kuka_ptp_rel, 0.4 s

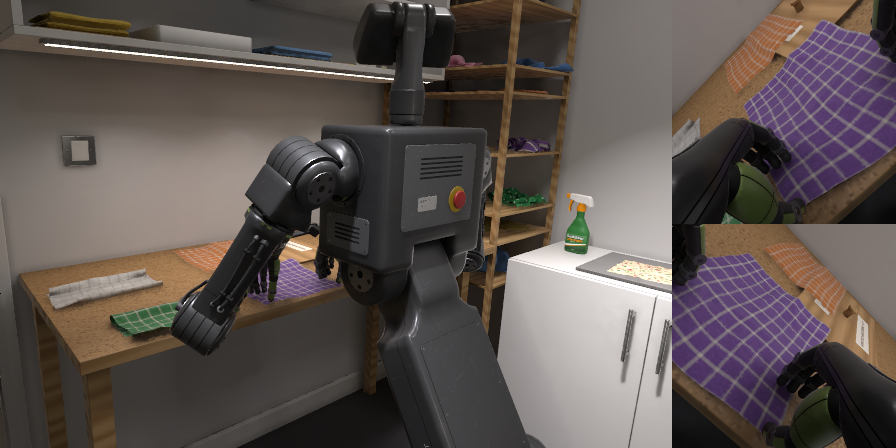R joints 15 36 -41 134 13 -89 44, 373 -132 23, 1 0 -100, 99 17 1, 42, tips 15 18 124, 21 75 126, 4 75 126, -13 75 122, -28 78 109. L joints 21 26 -50 129 8 -94 47, 380 70 21, 0 0 -100, -98 18 0, 42, tips 15 -18 124, 21 -75 125, 4 -75 125, -13 -76 122, -27 -77 109. Torso joints 462. Base. Camera -583 695 453, 73 -64 -22, -66 -75 3

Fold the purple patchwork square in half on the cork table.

R: PTP_REL {A1 -0.56, A2 0.11, A3 -0.19, A4 -0.61, A5 -0.50, A6 1.04, A7 -0.01}
R: GRIP(41.7)
L: PTP_REL {A1 -0.48, A2 0.13, A3 -0.22, A4 -0.60, A5 -0.45, A6 0.98, A7 0.06}
L: GRIP(42.2)
